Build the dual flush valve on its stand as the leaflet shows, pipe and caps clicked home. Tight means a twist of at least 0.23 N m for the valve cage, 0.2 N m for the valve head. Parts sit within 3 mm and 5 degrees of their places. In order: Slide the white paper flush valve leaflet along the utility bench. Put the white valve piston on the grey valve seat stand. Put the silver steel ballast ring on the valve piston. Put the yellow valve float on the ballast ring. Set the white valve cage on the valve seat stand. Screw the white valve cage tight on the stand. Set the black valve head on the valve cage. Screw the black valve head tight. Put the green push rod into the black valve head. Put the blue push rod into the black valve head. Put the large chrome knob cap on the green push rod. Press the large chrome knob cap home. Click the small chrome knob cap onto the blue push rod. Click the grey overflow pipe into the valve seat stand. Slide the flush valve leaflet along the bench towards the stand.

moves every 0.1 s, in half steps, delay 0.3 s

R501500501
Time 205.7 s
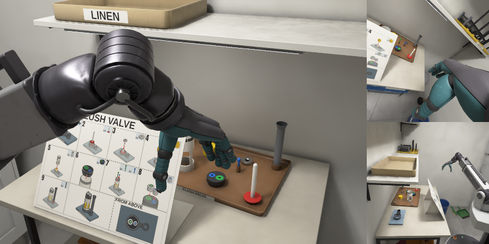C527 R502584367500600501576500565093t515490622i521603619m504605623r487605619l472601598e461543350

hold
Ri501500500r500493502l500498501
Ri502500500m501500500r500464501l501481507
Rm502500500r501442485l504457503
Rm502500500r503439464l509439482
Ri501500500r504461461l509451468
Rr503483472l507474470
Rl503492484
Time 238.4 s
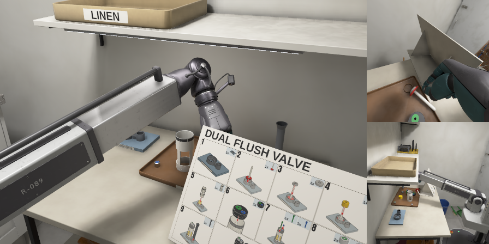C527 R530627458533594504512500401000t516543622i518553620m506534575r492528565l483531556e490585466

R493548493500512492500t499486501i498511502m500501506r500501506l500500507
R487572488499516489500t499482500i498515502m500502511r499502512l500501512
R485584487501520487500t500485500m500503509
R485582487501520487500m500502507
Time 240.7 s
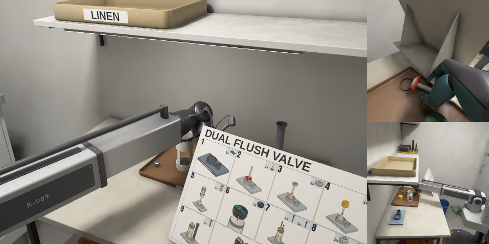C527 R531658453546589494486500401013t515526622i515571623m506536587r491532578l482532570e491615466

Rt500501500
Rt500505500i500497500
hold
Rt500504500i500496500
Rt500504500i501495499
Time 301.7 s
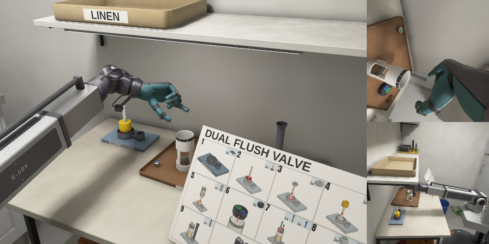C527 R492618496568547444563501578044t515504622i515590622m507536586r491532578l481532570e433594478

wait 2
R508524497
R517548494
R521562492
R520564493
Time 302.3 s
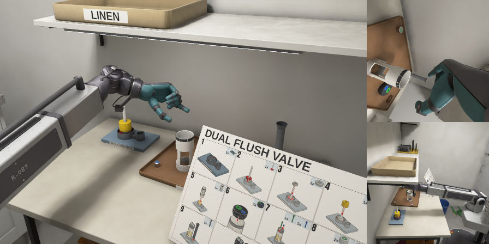C527 R493619496568547444563500578044t515504622i515590622m507536586r491532578l481532570e433596478

R515556495
R510546498t500502499i500498500
R504536498t500505500i499495501
R503530500i500496501
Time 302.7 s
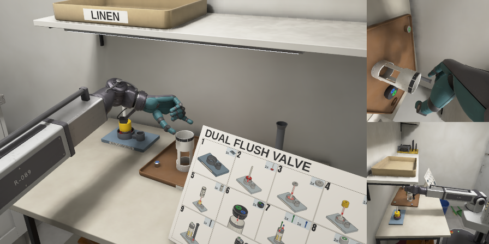C527 R496632494568547444563501577044t515504622i515590622m507536586r491532578l481532570e436607477

R503518500t500503500
Ri500495500
Rt500501500i500495500
R501500499t500501500
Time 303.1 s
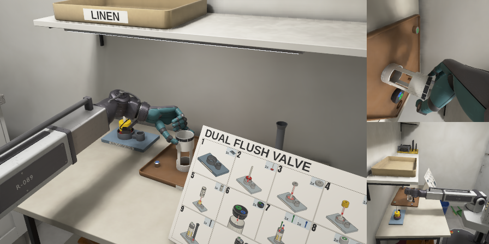C527 R497639494568547444563500577037t515509622i515586623m507536586r491532578l481532570e436612477

Rt500502500i500494500
Rt500503500i500492500
Rt501500500i500496500
Rt501508499i501491500m500500499r500499498l501500499
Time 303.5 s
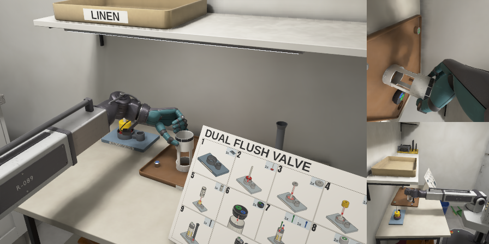C527 R497640494568547444563501577034t515510622i515582623m507536586r491532578l481532570e436612477

Rt501516498i501485499m500498496r500499496l502499496
Rt501520497i502480498
Rt501518497m500498496r500499496l502500496
Rt501519497i502478498m500498496r500499496l502500496
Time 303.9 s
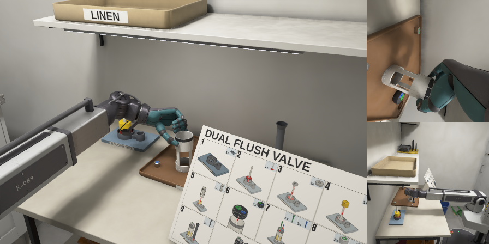C527 R497640494568547444563501577032t515510622i515579623m507536586r491531578l481532570e436612477

R501496499m500499496r500499496l501500496
R499474499i502478497m500499496r500499496l501499496
R490448499m500499496r500499496l501499496
R470424500501496499500m500499496r500499496l501500496
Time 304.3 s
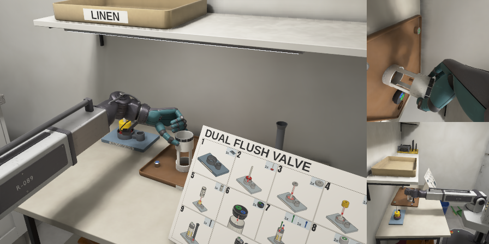C527 R497639494568547444563501577030t515512622i515579623m507533580r491530573l483531564e436612477

R449410500501492499500m500499496r500499496
R438406500500490500500m500499496r500500496l500500498
R435408503500490500500m500500496r500500496
R431412510500488500500
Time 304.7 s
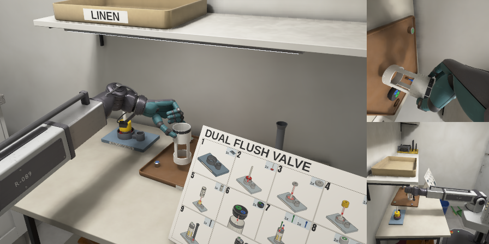C527 R492627495570547446562500579029t515511622i515579623m507532575r491529569l484531559e431600475

R427420518500486500500m500501498r500500496l500501500
R419434532500484500500
R414450546500482500500
R415470558500480500500
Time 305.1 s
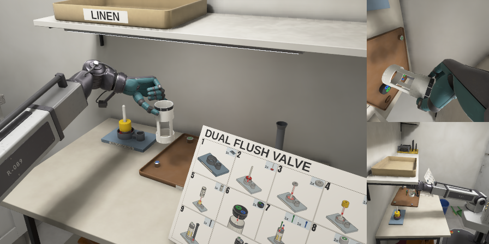C527 R478608496574547452554500584029t515511622i515579623m507532571r492529566l483530557e418585473

R417486568500478500500
R422498577500478500500
R429504584500478500500
R439508593500478500500
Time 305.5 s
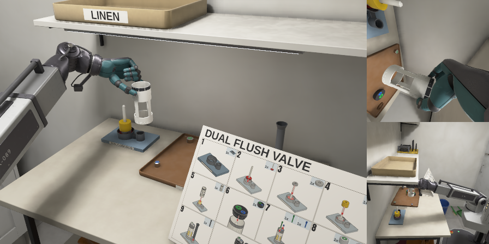C527 R459599507580547463542500591029t515511622i515579623m507533570r492529565l483531556e403579477

R451510599499478501500
R463512597499480501500
R477512587501484501500
R488510567501488501500
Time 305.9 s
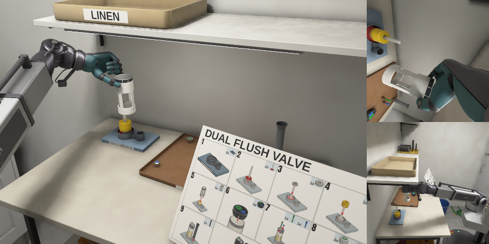C527 R445600526585547475528500596029t515511622i515579623m507533570r492529565l483531556e394579488

R495506547501492501500
R500504524
hold
R503500500500498500500
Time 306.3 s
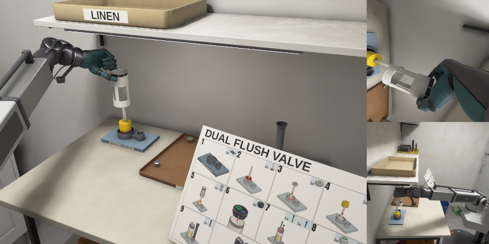C527 R439602543587547484518500598029t515511622i515579623m507533570r492529565l483531556e392580499

hold
hold
hold
hold
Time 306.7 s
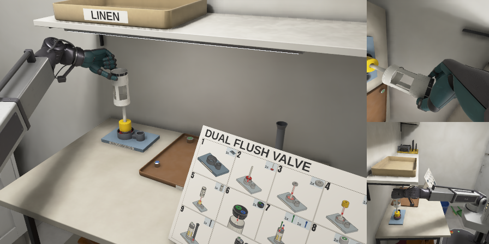C527 R439602545587547485516500599029t515511622i515579623m507533570r492529565l483531556e392580500

R506520503
R509542505
R507560504
R504566501
R503560500
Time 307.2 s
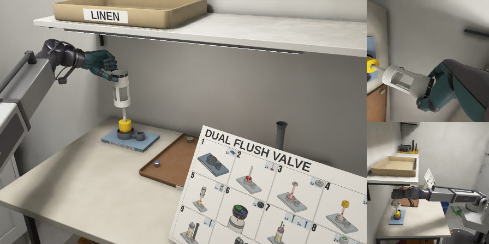C527 R440607545587547485516500599029t515511622i515579623m507533570r492529565l483531556e392584500

R503548500
R501538499
R501538499t500519496m500500499
R503542500
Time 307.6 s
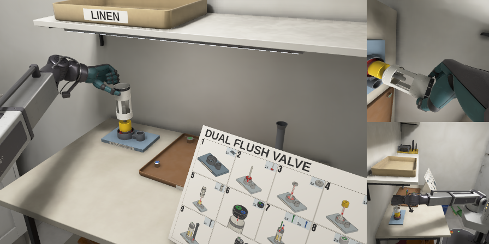C527 R440619545587547485516500599029t515511622i515579623m507533570r492529565l483531556e392595500

R503546500
R503538500
R501528499
R501520501
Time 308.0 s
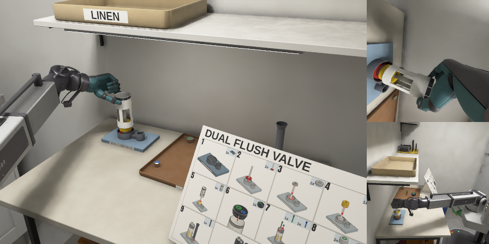C527 R440628545587547485516500599029t515512622i515579623m507533570r492529565l483531556e393602500

R501514501
R503510500
hold
R503500500
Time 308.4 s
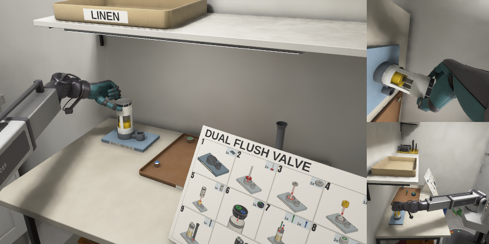C527 R440633545587547485516500599029t514512622i515579623m507533570r492529565l483531556e392606500

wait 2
R503500500500496500500t500510499i501489500r500500499
R503500500500494500500t499500500i500501500r500500499l500500499
R503500500500494500500t500499500r499500500l500500499
Rr499500500l500500501
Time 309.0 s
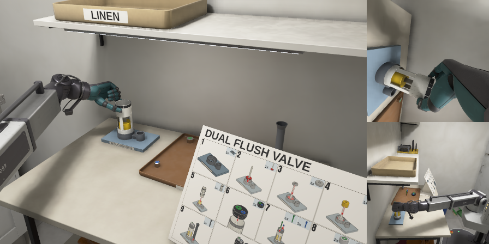C527 R440633545587547487515500599030t515511622i515579623m507533570r492529565l483531556e392607499

Rt500499500i500501500r500500501l500500501
R506500500500500503500r501500500
R506498497501494514500t500496499i500505500m500500501
R505494494501484525500t500492499i500509499m500501508r500501506l500500505
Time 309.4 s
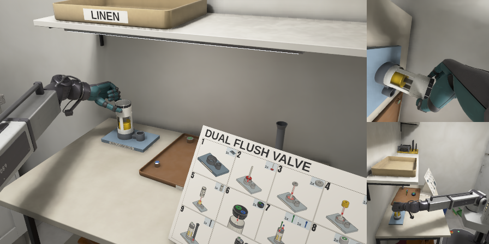C527 R440633545587547488513500599032t515509623i515581623m507533570r491529565l482531556e393607498

R507490493503474538500m500502509l500500509
R508490494501466547500t500498500m500502509l500501510
R510490495497460551500t500502500m499503508r499502507l500501508
R511492497494458554500m499502507r500502506
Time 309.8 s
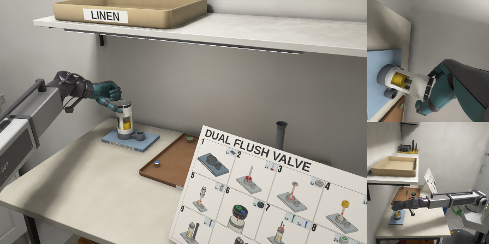C527 R440633545579561497503501600044t515502622i515589622m507533576r492529570l482531561e399601493

R511492497490458553500m500501506r500501503l500500504
R511492499485458552500t500501500m500501502r500500502l500501502
R510492501483458552500m500500502l500501502
R511494502480460549500
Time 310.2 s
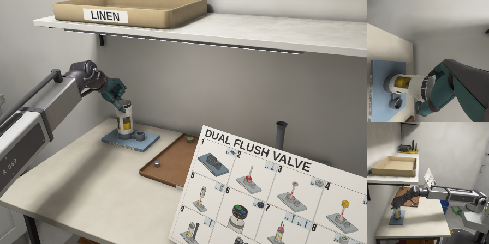C527 R440632545551585513474501597044t515504622i515590622m506536585r492531577l482532568e419591488

R510496501485470535500m500500501
R507496501488482522500
R504498498491488513500
R503498500492488512500
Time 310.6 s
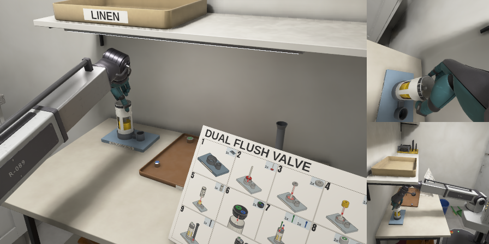C527 R441631545518598511449500586044t515504622i515590622m506536587r491531578l482533570e440585495

R503498500492490512500
R506498500492490512500t500501500i500498500
R506500500491488513500t500504500i500495501
R504500501491488513500
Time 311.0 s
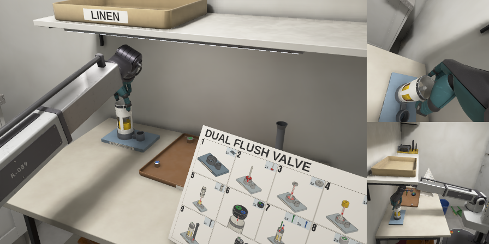C527 R441631545508599506442500581044t515504622i515590622m506536587r491531578l482533570e446584499

R504500501493492507500t500504500
Ri500496500
Ri500495500
Rt500502500i500495500
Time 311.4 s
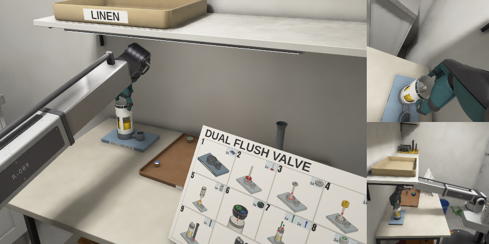C527 R441631545501600500436500577038t515508622i515586623m506536587r491531578l482533570e451584503

Rt500502500i500493500
Rt500503500i499498500
R501498499t500499500i500497500
Rt500505500i500492500m500500499r500500498l501500500
Rt501510499i501486499m500498496r500499496l501499497
Rt501514499i501483499l502499496
Rm500498496r500499496
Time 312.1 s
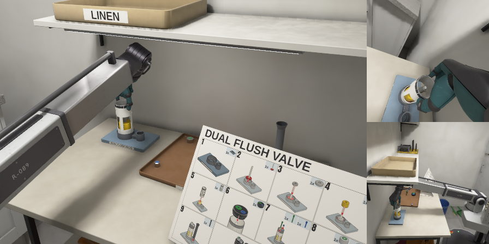C527 R441631545501600500436500577033t515510622i515580623m506536586r491531578l482533570e451584503

R503498500501504501500m500498496r500499496l502499496
R503500500501520501500t501513498m500498496r500499496l501499496
R504500498500542500500m500499496r500499496l501499496
R503500500500568500500m500499496r500499496l501499496
R503500500501588501500m500499496r500499496l501500497
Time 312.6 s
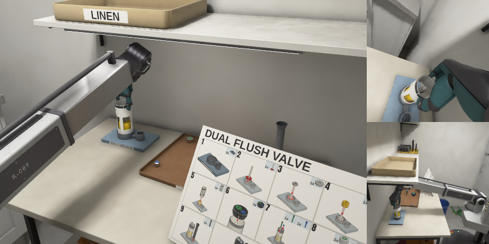C527 R441631545500600500438500578030t515511622i515579623m506533581r492530573l483531564e450584502

R504500498501604501500m500499496r500499496l500500497
R503500497501610499500m500499496r500499496
R503500497501612499500
R501500499501612499500m500500497r500500497l500501499
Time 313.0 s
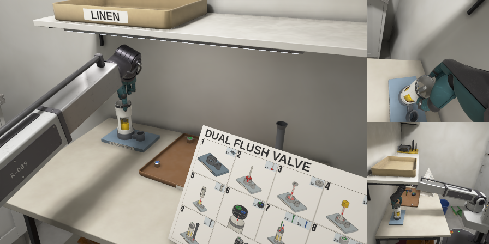C527 R441631545500600499486500599029t515512622i515579623m506532576r492528569l484530560e438585495

R503500500501614499500
R501500499501614499500
R501500499501616499500m500501498r500501498
R501498499499614499500
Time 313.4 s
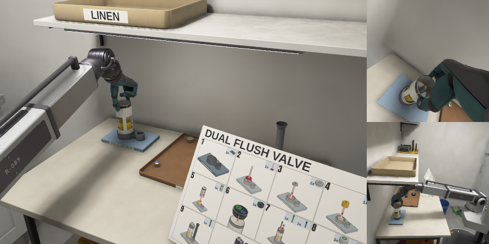C527 R441631545499600500561501579029t514512622i515580623m507531572r492528566l483531557e420585498

R501498499499616499500
R501498499499610499500
R500498500497592500500
R500498500497568500500
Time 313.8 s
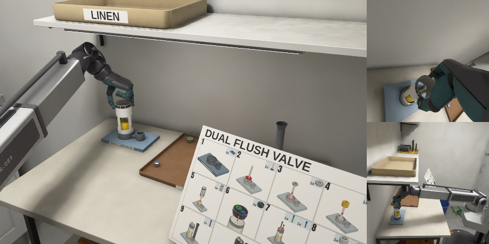C527 R441631544499600501600501509029t514512622i515580623m507532570r492529565l483531557e410585516

R500498500497536500500
R500498500499512501500t504512498r500500498
R500498500499502501500
hold
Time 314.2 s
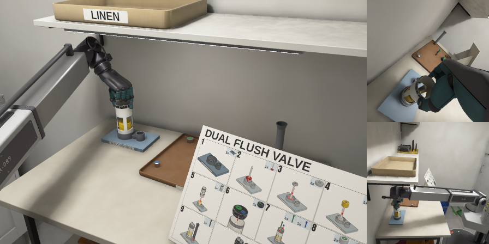C527 R441631544500600501588500452029t513512622i515580623m507532570r492529565l483531557e412584530

Rt502509499i501488500
R501498501500496500500t500503500i500496500r500500499
R501498499500494500500t500499500i500499500r500500501
R501498499499490501500t500499500i501500500
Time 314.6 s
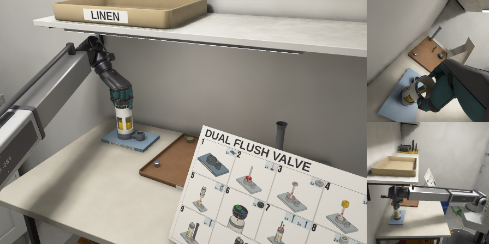C527 R441631544500600500587500450029t514512622i515580623m507532570r492529564l483531557e412584530

R503498500499486501500t500499500i501500500
R503500500500474500500i500501500r500500499
R501500499500456500500t499497500i500503500r500500499
R501500499500432500500t500495499i500507499m500501505r500500503l500500503
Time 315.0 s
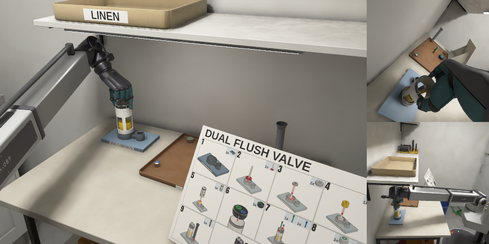C527 R441631544500600500589500455032t514510622i515582623m507532570r492529565l483531557e412584528

R503500500500412500500i500505499m500502509r499501506l500500504
R503500500500398500500t501499500i500503500m500502509l499500509
R503500500500390500500t501501500m500503509l500500505
R501500499500386500500m500502508r500501503l500500506
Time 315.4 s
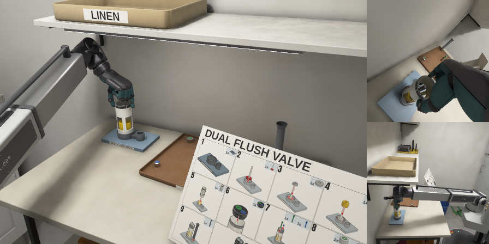C527 R441631544500600500600500492038t514506622i515587623m507533572r492528567l483531558e410584516

R500500500503386500500i500499500m500502507r500501503l500500505
R500500500503388500500t500501500r500501503
R503498500501388501500i500498500r499501504l500502505
R503498500500388503500t500504500i500496500
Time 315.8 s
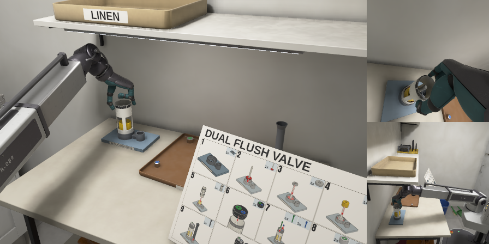C527 R441631545500600499576501565041t515506622i515588622m507536583r492530573l482531565e419585498

R503498500500386503500i500493500
R503500500501386501500i500490500
R503500500500390503500i500490500
R503498500500418503500t500502500i500497500
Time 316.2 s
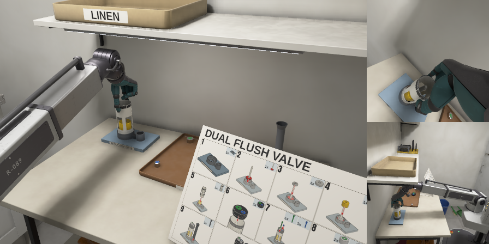C527 R441631545501600499506501600037t515509622i515585622m507536586r491531578l482532570e437585495

R501498499500446503500t500501500i501494501l501500500
R501498496500474503500t499508499i501490500m500499497r501499496l501500498
R501498499500494503500t499512499i502483499m500498496l502499496
R501500499499518501500m500498496r500499496
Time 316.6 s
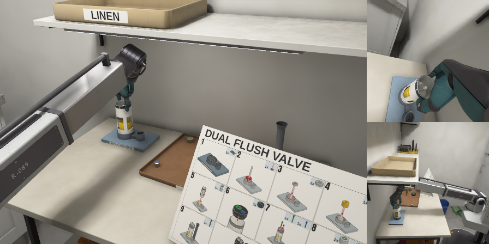C527 R441631545501600500442500581034t516510622i514580622m507536586r491531578l482532570e450585502

R503500497499542501500m500498496r500499496l502499496
R504500498500568500500t501512499m500498496r500499496l501499496
R504500498500588500500t503512499m500499496r500499496l501499496
R504500498501604501500m500499496r500499496l501500496
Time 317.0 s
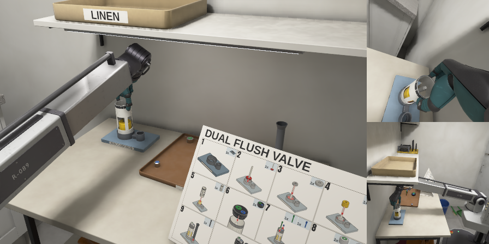C527 R441631545500600500443500582031t514511622i515579623m507535582r492530575l483531566e449585501

R503500497503612500500m500499496r500499496l501500496
R503500497501614499500m500499496r500499496
R503500497501614499500m500499496r500499496l500500497
R503500497501614499500t503511499m500499496r500500496
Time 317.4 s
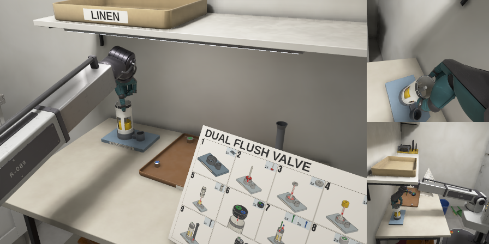C527 R441631545499600499505501600030t514511622i515579623m507533578r492529570l483530561e433585494

R501500499501614499500
R501500499501616499500m500500497r500500497
R501498499501616499500
R501498499499616499500
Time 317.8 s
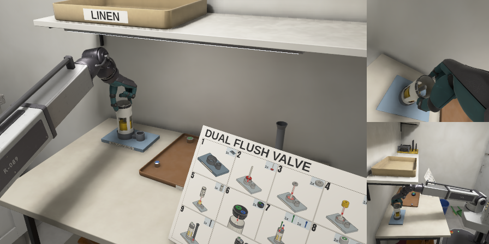C527 R442631545499600500576501565029t515511622i515580623m507532573r492528566l483530557e416585501

R500498500499612499500
R500498500499592499500
R500498500499568499500t502509499i501488499
Rt501503500i500496500r500500499
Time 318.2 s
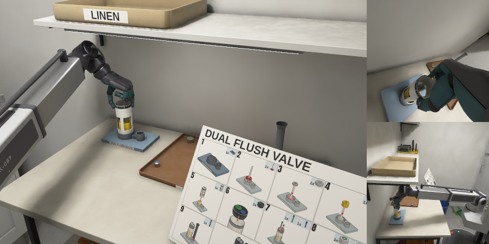C527 R442631544499600500599501489030t515511622i515579623m507532570r492528565l483530557e411585521

R501498501500506500500t500499500i500501500r500500501
R500498500500494500500r499500500
R501498501500488500500t501499500r500500499
R503498500499474499500t500498500i501500500r500500499
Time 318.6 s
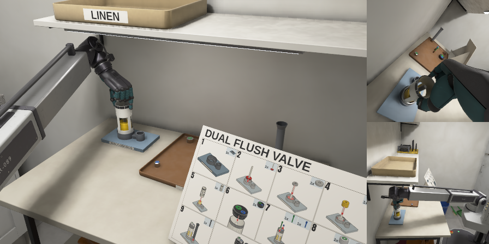C527 R441632544500600500588500452030t514511622i515580623m507532570r492528565l483530557e412584529

R503500500500456500500t500497500i500502500
R501500499500432500500t500495500i500507500m500501505r500500503l500500502
R503500500500412500500t500497500m500502509r500500505l500500505
R503500500500398500500t500500499i500503500m500502509r499502508l499501510
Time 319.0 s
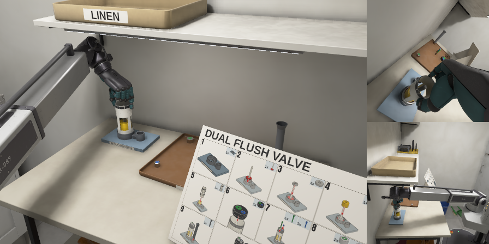C527 R441631544500600500594500465033t515509623i515582623m507532570r492528565l483530557e411584525

R503500500500390500500m500503509
R501500499503388500500m499502508l500501505
R501500499503386500500m499502506r500501503l500501502
R503498500501386501500r500501503l500501502
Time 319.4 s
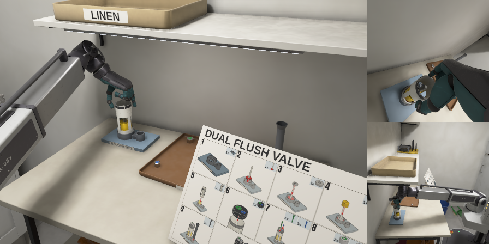C527 R441632545500600499596501529040t515506622i515588622m507534579r492529572l482531564e413585507

R503498500501386501500i500499500m500501502r500501503l500501504
R503500500501388501500t500504500i500495500
R503500500501386501500
R501498501500386503500i500494500
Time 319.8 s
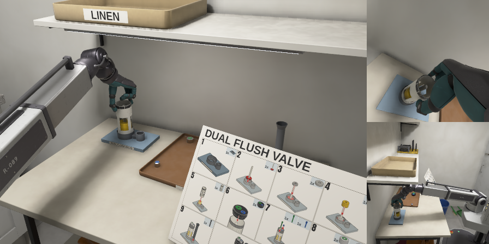C527 R441631545501600499544501590040t515507622i515588622m506536586r491531577l482532568e427585494

R503498500500392503500i499493500
R503498500502416504500t500498500i500491500
R501498499500446503500t500500501i500495500
R503498497500474503500t500506500i501491500m500499498r500499498l501500499
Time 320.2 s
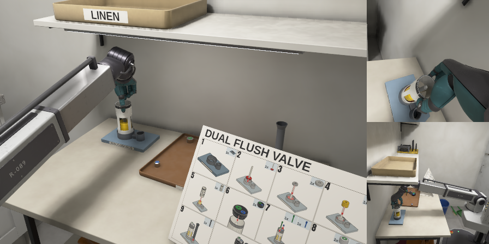C527 R441632545502600499465501594034t515510622i515582622m506536587r491531578l482532570e446585499

R503500497499494501500t501512499i502486499m500498496r500499496l501499496
R503500497499518501500t501512498i502484499m500498496l502499496
R501500499499542501500m500498496r500499496l502499496
R501500499500568500500t501510499m500498496r500499496l502500496
